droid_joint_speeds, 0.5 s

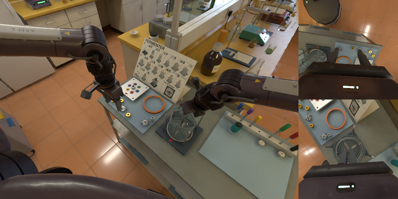R joints 99 29 -114 103 -49 -11 125, 531 -35 219, 34 25 -91, 58 -81 0, 7. L joints 127 56 -133 116 -71 12 124, 428 277 272, 0 0 -100, 36 93 0, 61. Torso joints 824. Base. Camera 129 24 750, 60 18 -78, 29 -96 0

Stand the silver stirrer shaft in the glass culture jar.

[-0.04, -0.01, -0.02, -0.02, 0.03, -0.03, -0.03, 1.00, 0.00, 0.00, 0.00, 0.00, 0.00, 0.00, 0.00, 0.45, 0.000, 0.000, 0.000, 0.000]
